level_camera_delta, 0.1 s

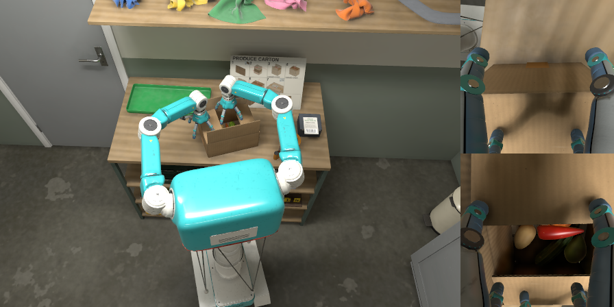R -8 1465 1191, 0 100 1, -48 1 -87, 126, tips 0 -74 123, 76 0 122, 0 73 123, -72 0 123. L -148 1491 1120, 1 100 1, -88 0 48, 126, tips 0 73 123, 73 0 123, 0 -73 123, -73 0 123. Base. Camera 1642, 0 84 54, 100 0 0

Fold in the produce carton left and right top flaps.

R490524498500500501500t500502500i492500504m500499500r499500500 L501513500499500500500t500500500i499500500m500500501r498500500 B500500500
